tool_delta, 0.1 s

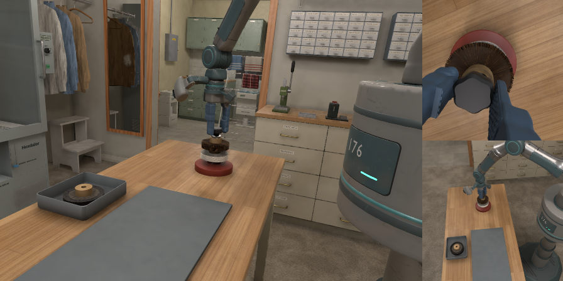R 18 237 986, 0 100 0, -85 0 -53, 40. Base. Camera 1202, 2 26 96, 100 -7 0

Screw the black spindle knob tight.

R492498501501500549490
